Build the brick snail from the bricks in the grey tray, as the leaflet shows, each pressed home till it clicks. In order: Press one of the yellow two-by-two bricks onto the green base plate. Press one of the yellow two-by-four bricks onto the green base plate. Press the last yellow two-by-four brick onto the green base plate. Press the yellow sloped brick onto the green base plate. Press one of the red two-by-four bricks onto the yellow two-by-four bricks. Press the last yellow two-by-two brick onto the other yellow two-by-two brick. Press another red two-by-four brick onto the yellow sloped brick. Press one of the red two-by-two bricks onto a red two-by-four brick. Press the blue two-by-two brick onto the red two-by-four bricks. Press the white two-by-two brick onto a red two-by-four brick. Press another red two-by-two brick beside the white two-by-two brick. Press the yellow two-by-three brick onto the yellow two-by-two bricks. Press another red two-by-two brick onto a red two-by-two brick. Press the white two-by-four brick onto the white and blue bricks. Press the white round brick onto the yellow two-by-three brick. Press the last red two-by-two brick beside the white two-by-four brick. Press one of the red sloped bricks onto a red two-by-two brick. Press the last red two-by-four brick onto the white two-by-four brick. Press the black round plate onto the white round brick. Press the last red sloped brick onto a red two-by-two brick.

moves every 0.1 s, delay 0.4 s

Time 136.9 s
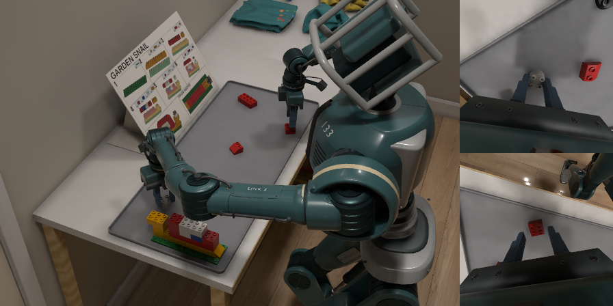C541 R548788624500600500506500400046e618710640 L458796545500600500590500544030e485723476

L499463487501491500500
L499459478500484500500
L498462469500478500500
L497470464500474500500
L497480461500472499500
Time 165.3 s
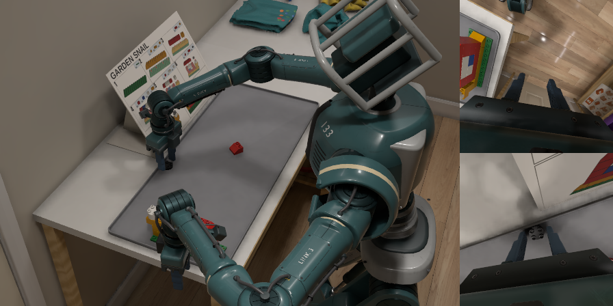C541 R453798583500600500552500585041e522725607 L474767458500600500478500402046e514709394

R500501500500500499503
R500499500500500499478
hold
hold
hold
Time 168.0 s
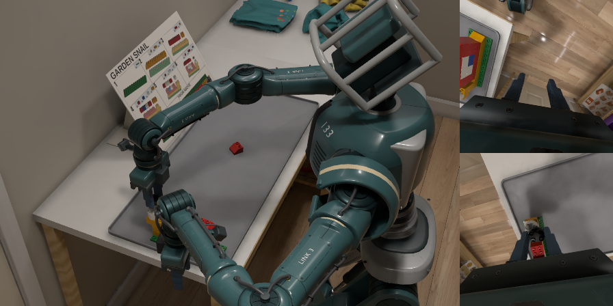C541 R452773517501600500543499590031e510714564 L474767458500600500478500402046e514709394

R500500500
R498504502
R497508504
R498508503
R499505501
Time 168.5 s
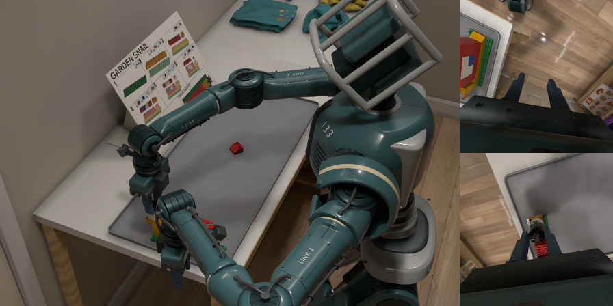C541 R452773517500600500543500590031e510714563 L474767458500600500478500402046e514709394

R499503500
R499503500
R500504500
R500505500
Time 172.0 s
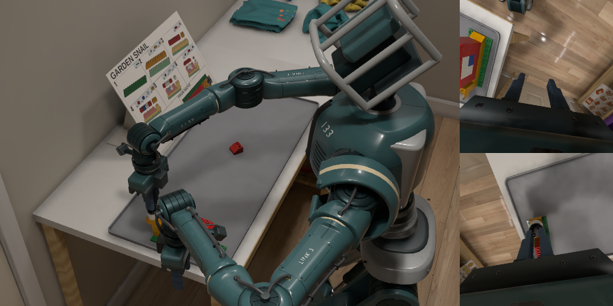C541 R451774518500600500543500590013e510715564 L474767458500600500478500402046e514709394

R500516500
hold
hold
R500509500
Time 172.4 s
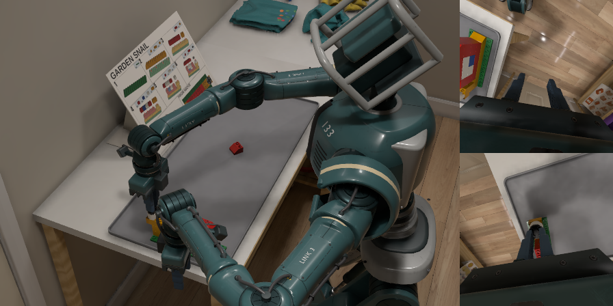C541 R451775518499600500543501590013e510715563 L475767458500600500478500402046e514709394

R500502500
R500497500
R500493500500500500528
R500492500
R501494501500501500529
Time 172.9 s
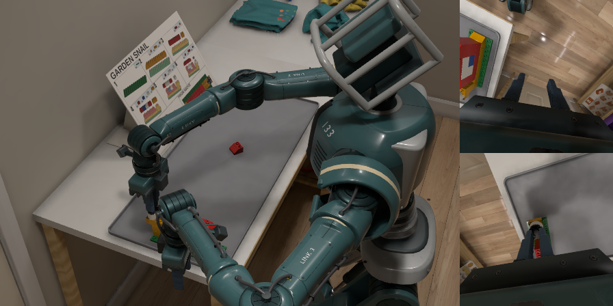C541 R451775518500600500543500590013e510715563 L474767458500600500478500402046e514709394

R505494508500507500500
R511492517500514500500
R518492529500521500500
R523495536500527500500
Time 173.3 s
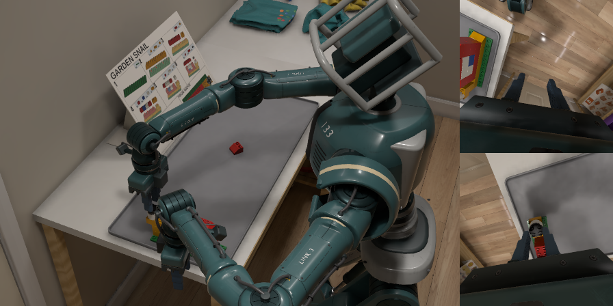C541 R451772518500600500543500590035e510714564 L474767458500600500478500402046e514709394

R526498541500531500500
R527500541500531499500
R527501541500531499500
R527502541500531499500
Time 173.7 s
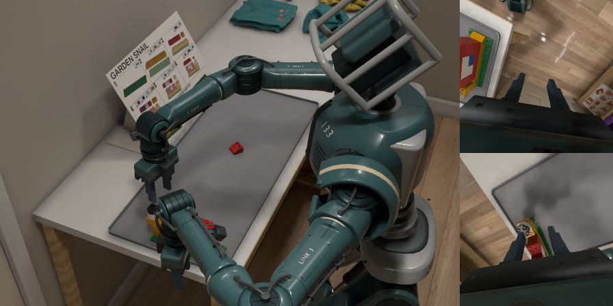C541 R459769531499600500571501570046e511712582 L474767458500600500478500402046e514709394

R527503541500532500500
R527504542501532500500
R527505542501532499500
R527506541500531499500
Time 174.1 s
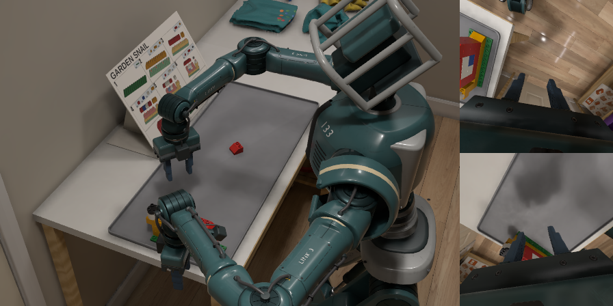C541 R471769548499600500595501532046e518712603 L474767458500600500478500402046e514709394

R527507540500531499500
R527508541500531499500
R527509541500531500500
R526510541500531500500
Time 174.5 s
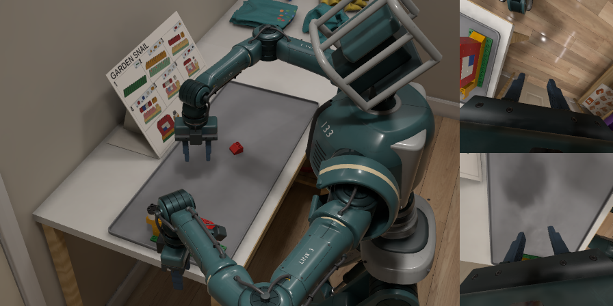C541 R481771564499600500600501491046e530713620 L474767458500600500478500402046e514709394

R526512540500531500500
R526515539500530499500
R525519538501529499500e538501518
R523522535500527500500
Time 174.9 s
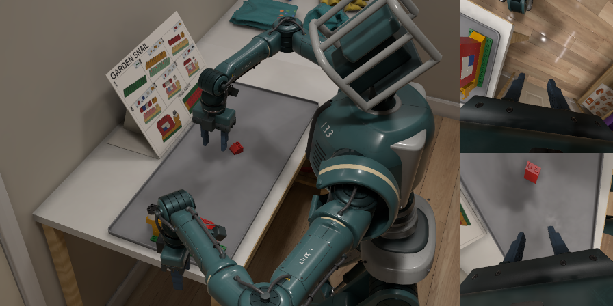C541 R492775581499600500585500448046e546715633 L474767458500600500478500402046e514709394

R516522525500519500500
R510521515500511500500
R504514507501505500500
hold
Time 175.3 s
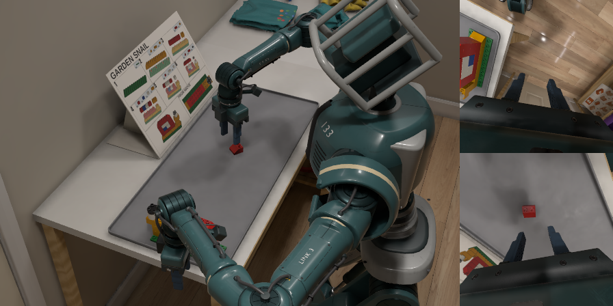C541 R503782597500600500556500417046e562716641 L474767458500600500478500402046e514709394

hold
hold
hold
R500511499
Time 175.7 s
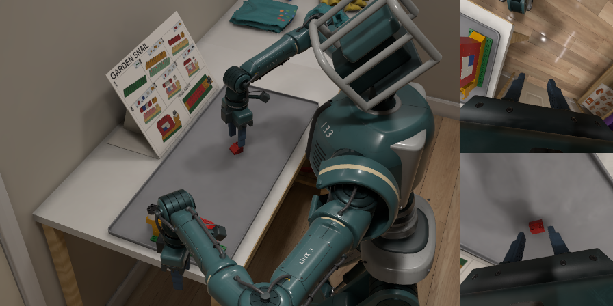C541 R505788601500600500547500412046e566718642 L474767458500600500479500402046e514709394

R500521498500501500500
R500521499
R500513500
R500506500
hold
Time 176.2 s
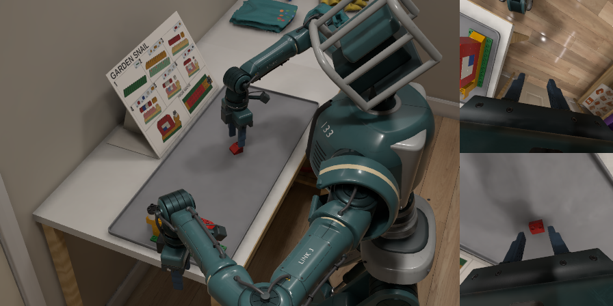C541 R505792601500600500547500412046e565719642 L474767458500600500478500402046e514709394

hold
R500500500500500500473
R500501500
hold
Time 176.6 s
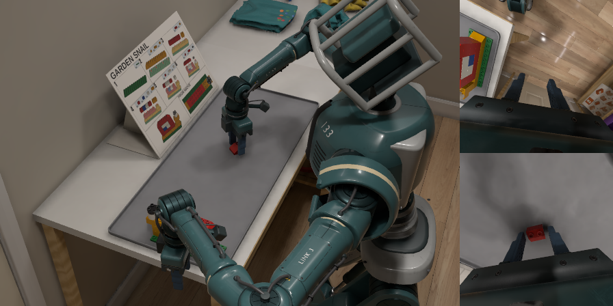C541 R505796601500600500546500411046e565721642 L474767458500600500478500402046e514709394

hold
hold
hold
hold
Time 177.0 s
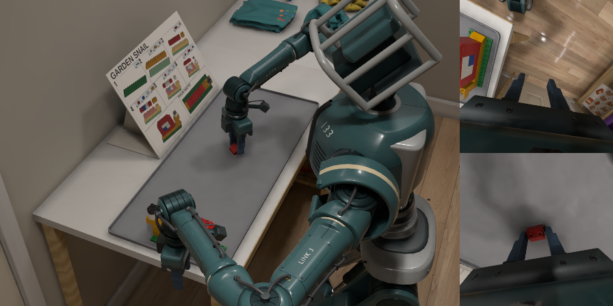C541 R505796601500600500546500411031e565721642 L474767458500600500478500402046e514709394

hold
R498485496500501500500
R495470490500503500500
R489461475500507500500
R483461461500512499500
R477465451500515500500e456490481
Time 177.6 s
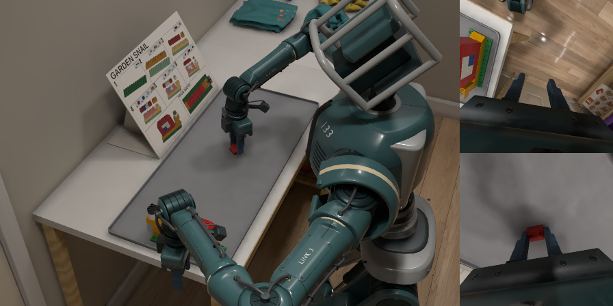C541 R505794600500600500546501411030e564720642 L474767458500600500478500402046e514709394

R475471447500516500500e451490474
R475476444500516500500e450490469
R474481443500517500500
R474484443500517500500
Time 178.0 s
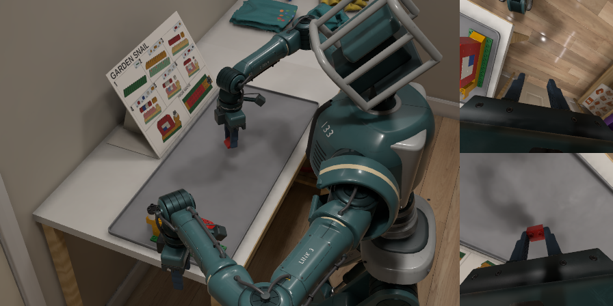C541 R497777582500600500529500404030e552716637 L474767458500600500478500402046e514709394

R474485442500517501500 L500499500
R474488442500518501500
R473490441500518501500
R473492441500518501500
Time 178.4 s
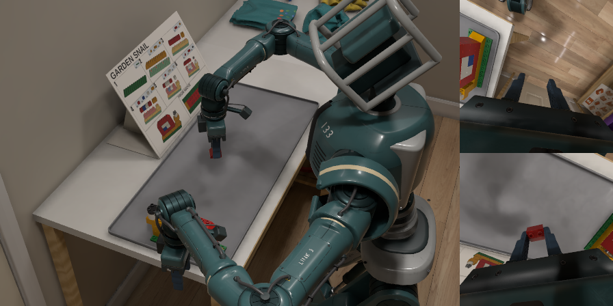C541 R487769561501600500507500400030e531713621 L474767458500600500478500402046e514709394

R473494441500518501500
R473498442499517501500
R474503445499516501500
R481510459500512501500
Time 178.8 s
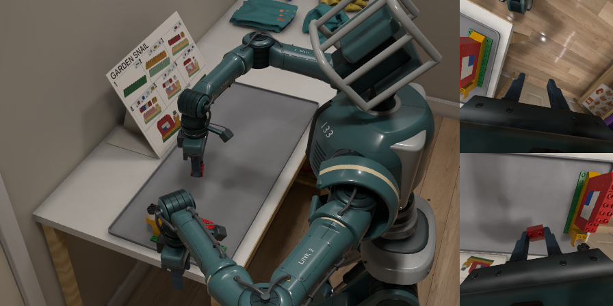C541 R476765536501600501481501402030e516711599 L474767458500600500478500402046e514709394

R488515475500508501500
R494512490
hold
R499501500
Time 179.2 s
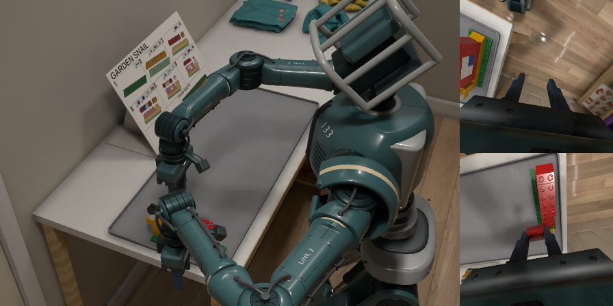C541 R466767513501600501458501409030e510711574 L474767458500600500478500402046e514709394

hold
R500501500
R500507500500501500500
R500513499
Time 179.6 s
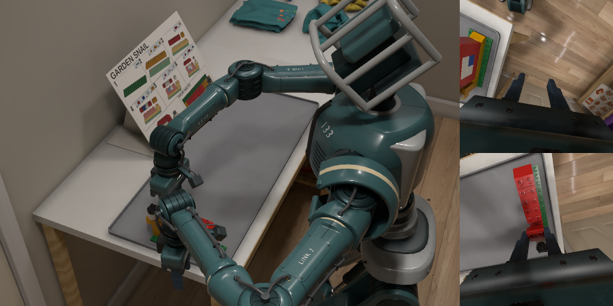C541 R465769511500600500457500410030e510713571 L474767458500600500478500402046e514709394

R502513498
R503509498
R502506499
R501504500
R501503500
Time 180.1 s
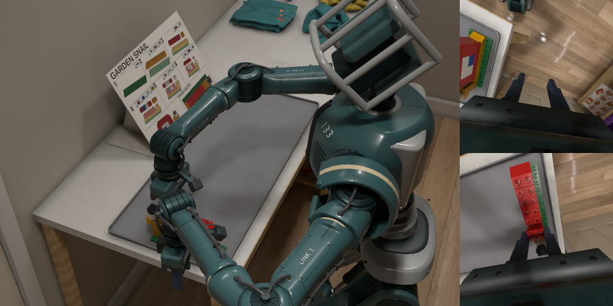C541 R465773511500600500456500410030e510715570 L474767458500600500478500402046e514709394

R501504500
R500504500
R500506500
R500508500
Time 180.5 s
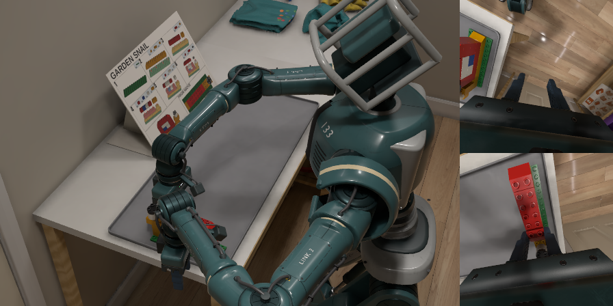C541 R466775510500600500456500410030e510716570 L474767458500600500478500402046e514709394

R500511500
R500512500
R500515500
R500516500
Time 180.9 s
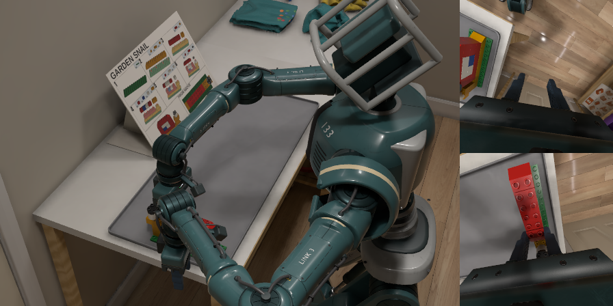C541 R466776510500600500456500410030e510716570 L474767458500600500478500402046e514709394

hold
hold
R500510500
R500505500500500500507
R500503500
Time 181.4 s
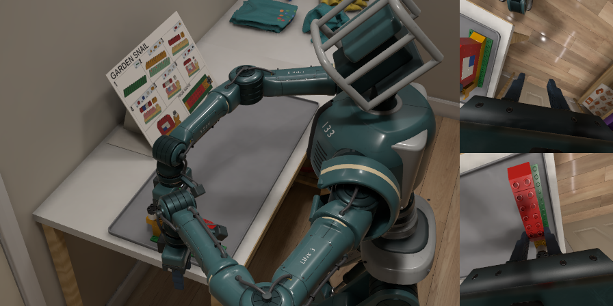C541 R466776510500600500456500410030e510717570 L475767458500600500478500402046e514709394

R500502500500500500511
hold
hold
R500499500
R500497500500500500505
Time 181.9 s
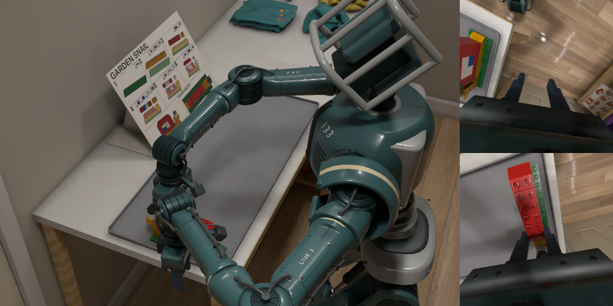C541 R466776510500600500456500410040e510717571 L474767458500600500478500402046e514709394

R500488500
R503476502
R511466509
R521462518
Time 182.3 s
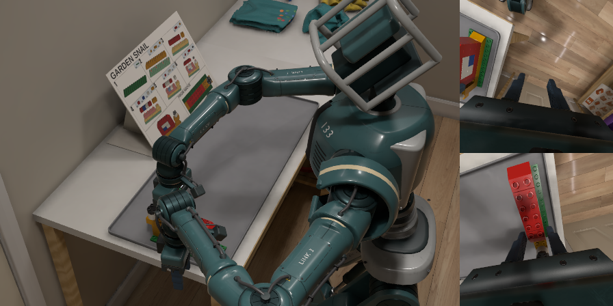C541 R466776510500600500456500410046e510716571 L474767458500600500478500402046e514709394

R532468527
R539479533
R542492535
R540502533501500499500
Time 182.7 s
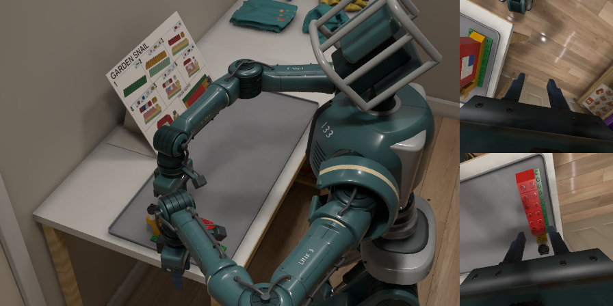C541 R469765513500600500456500410047e511710577 L474767458500600500478500402046e514709394

R530509525
R519513515
R509510507
hold
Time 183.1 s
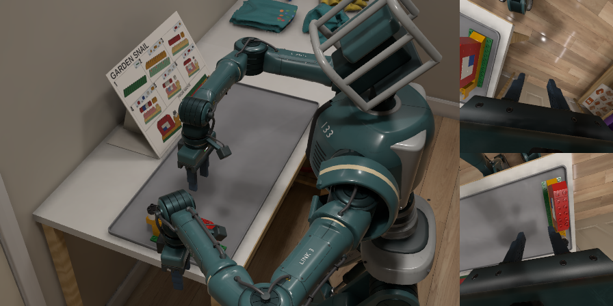C541 R487758528499600500456499410047e516708597 L474767458500600500478500402046e514709394

hold
R501500500
hold
hold
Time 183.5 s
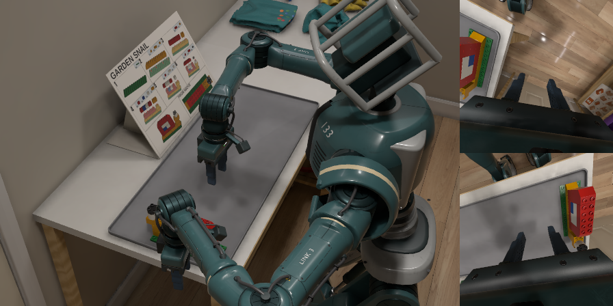C541 R492761532500600500456500410047e518709602 L474767458500600500479500402046e514709394

hold
hold
hold
hold
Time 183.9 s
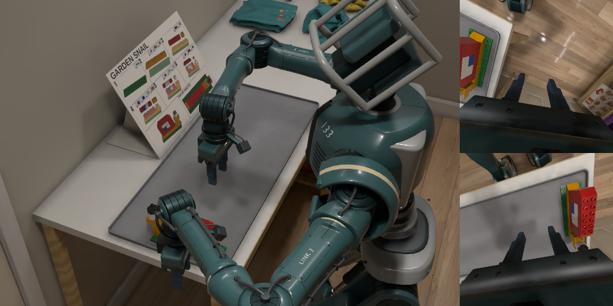C541 R492761532500600500456500410047e518709602 L474767458500600500478500402046e514709394

hold
hold
hold
hold
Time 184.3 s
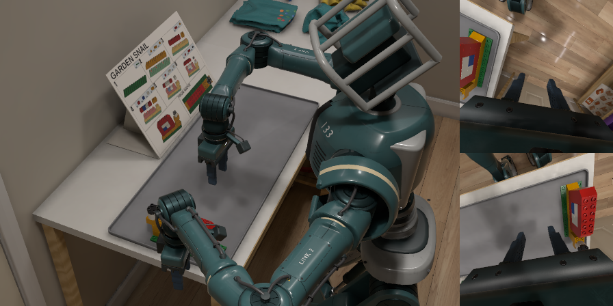C541 R492761532500600500456500410047e518709602 L474767458500600500478500402046e514709394

hold
hold
hold
hold
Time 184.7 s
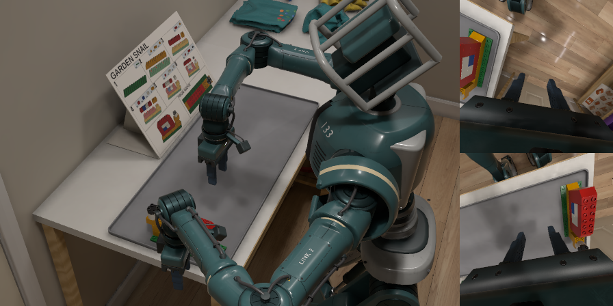C541 R492761532500600500456500410047e518709602 L474767458500600500478500402046e514709394

done
